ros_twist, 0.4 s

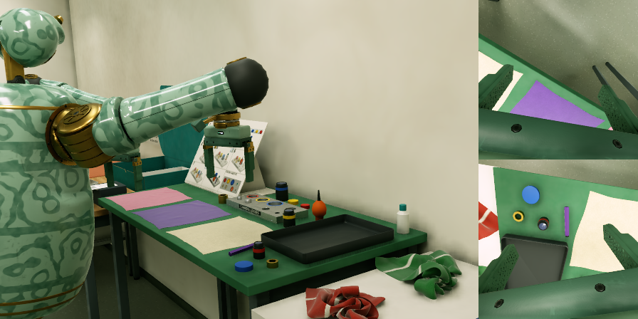R 430 -285 1065, 0 0 -100, 0 100 0, 110. L 431 108 1005, 1 -1 -100, 0 100 -1, 110. Base. Camera -602 -1119 1336, 78 60 -17, 60 -79 -5

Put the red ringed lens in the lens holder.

right_twist: {linear: {x: 0.018, y: -0.022, z: -0.062}, angular: {x: 0.00, y: 0.00, z: -0.26}}
right_gripper: {position: 0.094}
left_twist: {linear: {x: 0.000, y: 0.000, z: 0.000}, angular: {x: 0.00, y: 0.00, z: 0.00}}
left_gripper: {position: 0.110}
cmd_vel: {linear: {x: 0.000, y: 0.000}, angular: {z: 0.000}}
